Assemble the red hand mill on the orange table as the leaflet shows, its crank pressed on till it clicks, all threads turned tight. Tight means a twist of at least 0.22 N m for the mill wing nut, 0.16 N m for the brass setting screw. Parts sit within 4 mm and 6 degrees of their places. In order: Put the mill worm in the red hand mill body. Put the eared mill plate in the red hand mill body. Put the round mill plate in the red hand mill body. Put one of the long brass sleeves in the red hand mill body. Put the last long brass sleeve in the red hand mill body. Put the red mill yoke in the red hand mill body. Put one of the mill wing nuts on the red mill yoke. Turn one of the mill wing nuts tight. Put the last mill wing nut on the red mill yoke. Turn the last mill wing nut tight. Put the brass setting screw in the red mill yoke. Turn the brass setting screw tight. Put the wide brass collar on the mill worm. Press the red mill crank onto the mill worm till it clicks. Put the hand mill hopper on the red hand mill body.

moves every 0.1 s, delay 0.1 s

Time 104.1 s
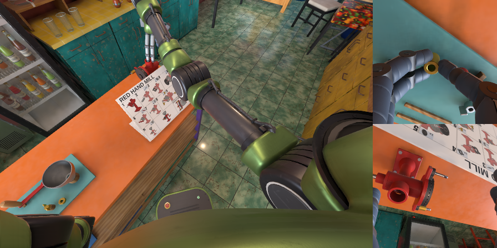C560 R462609419494599489487489401126t500425646i512574647m488574647e504582338 L320682215499600501488500401005t500511645i512489646m488488646e406649234

L465465540506498512500
L461468551509498513500
L461471559512499513500
L464474564514499511500
L470477567516499510500
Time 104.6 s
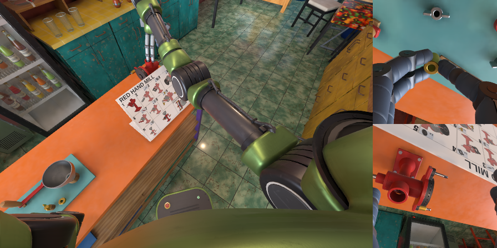C560 R462609419494599489487489401126t500425646i512574647m488574647e505582338 L305669235482598512490510401005t500511645i512489646m488488646e396643239

L475479570517499508500
L482483573518499506500
L487484575520500504500
L494487576521500501500
L500489577521500499500
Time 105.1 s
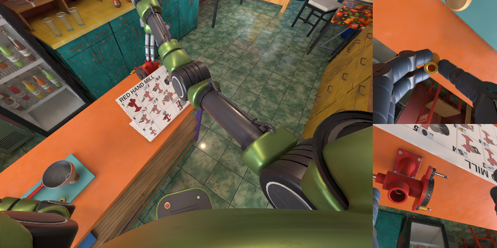C560 R462609419494599489487489401126t500425646i512574647m488574647e505583338 L295661266473589536489534407005t500511645i512489646m488488646e390639246

L506491577521500496500
L512492577521501494500
L518493575521501492500
L523494574521501490500
L529496572521501488500
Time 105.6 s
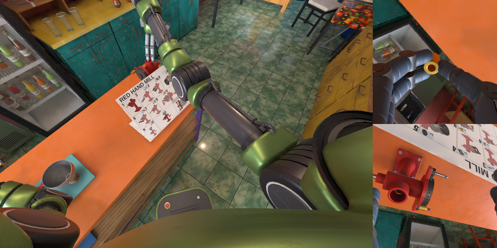C560 R462609419494599489487489401126t500425646i512574647m488574647e505583338 L299658300479577561493561421005t500511645i512489646m488488646e388636254

L534496571520501486500
L539496568519502484500
L542496566518502482500
L546496563517502480500
L550496561516502479500
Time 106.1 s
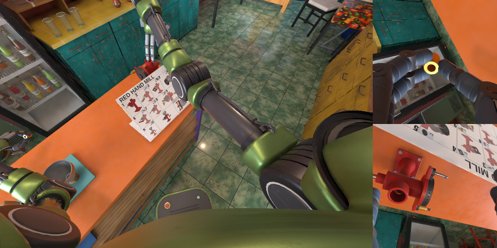C560 R462609419494599489487489401126t500425646i512574647m488574647e505583338 L314656331496560580508580441005t500511645i512489646m488488646e390635261

L554496558515503478500
L557496556514503477500
L559496553512503475500
L562495550511503474500
L564495547509504472500
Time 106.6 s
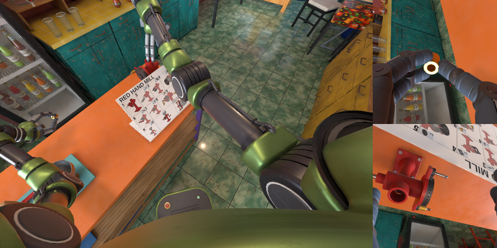C560 R462609419494599489487489401126t500425646i512574647m488574647e504583337 L338654356516541590534583456005t500511645i512489646m488488646e395636267

L566495545508504471500
L568495542506504470500
L570495539505504470500
L572495536503505469500
L573495534501505468500
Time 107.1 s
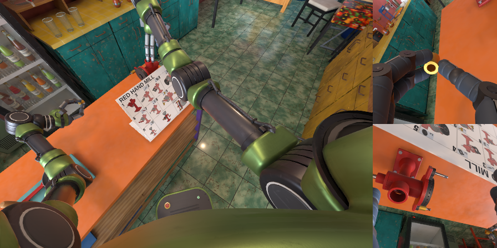C560 R462609419494599489487489401126t500425646i512574647m488574647e504583337 L367652374534521592565565461005t500511645i512489646m488488646e402637273

L574496532498505467500
L575497529496506467500
L576498527494507467500t500487495i500513495m500514494
L577499525492507467500
L577500524490507468500
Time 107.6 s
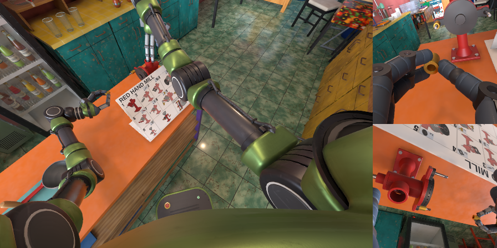C560 R462609419494599489487489401126t500425646i512574647m488574647e504583337 L398651388548506588584526452005t500511645i512489646m488488646e411638278

L577502522488508470500
L574503521487507473500
L569504520487507477500
L555504519490505483500
L540502518493503490500
